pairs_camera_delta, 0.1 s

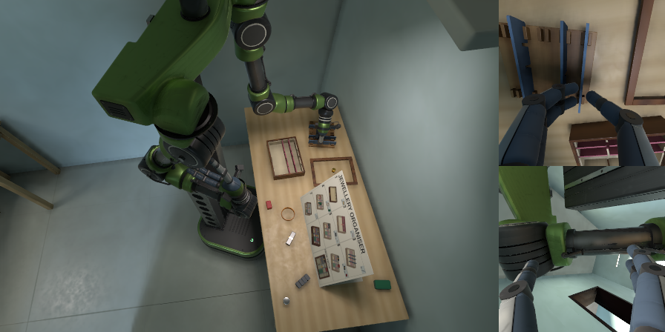R -140 0 869, -73 -56 -39, -55 13 83, 126, tips 0 -75 146, 12 74 147, -12 74 147. L 372 -147 1551, 4 44 90, -11 90 -43, 11, tips 0 15 146, 12 -14 146, -12 -14 146. Base. Camera 2184, -4 -46 -88

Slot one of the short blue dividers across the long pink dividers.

R: position x=+0 y=+0 z=+0 | L: position x=+0 y=+9 z=+20 rotation rx=+0.5 ry=+0.4 rz=-0.3 grip=-9 thumb thumb_x=+0 thumb_y=-4 thumb_z=+0 index index_x=+0 index_y=+3 index_z=+0 middle middle_x=+0 middle_y=+3 middle_z=+0 | base forward=+0 left=+0 turn_left=+0.0
